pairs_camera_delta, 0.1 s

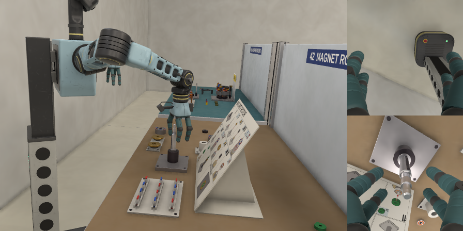R 20 75 1168, -4 96 27, -39 -26 88, 59, tips 18 -38 131, 19 37 131, -19 36 131, -19 -36 131. L -355 -200 1789, -5 97 23, 43 23 -87, 112, tips 19 66 131, 19 -66 131, -19 -66 131, -19 66 131. Base. Camera 1314, 5 -97 -23

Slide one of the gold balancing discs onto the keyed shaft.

R: position x=+0 y=-2 z=+0 grip=+1 thumb thumb_x=+0 thumb_y=-1 thumb_z=+0 index index_x=+0 index_y=+1 index_z=+0 middle middle_x=+0 middle_y=+1 middle_z=+0 ring ring_x=+0 ring_y=-1 ring_z=+0 | base forward=+0 left=+0 turn_left=+0.0
